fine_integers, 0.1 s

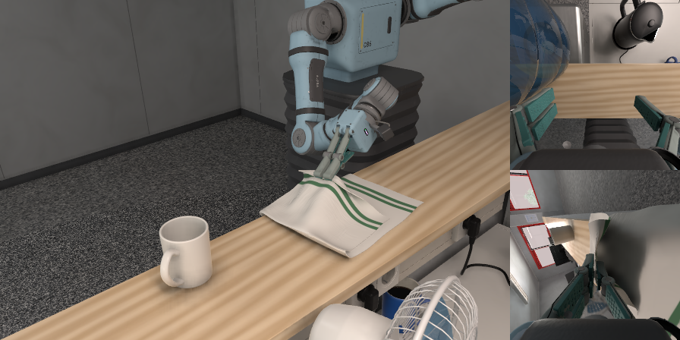R 356 -470 71, 13 -85 -50, 10 52 -85, 3. L 535 86 225, 0 0 -100, 0 -100 0, 120. Camera 960 -1103 511, -72 53 -44, 62 78 -6
35574,-46993,7071,351,25893,-14665,273,53539,8568,22520,-31405,-18,28,11999

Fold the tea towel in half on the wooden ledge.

35539,-43862,6532,192,26358,-14460,412,53555,8557,22522,-31414,-17,19,12000
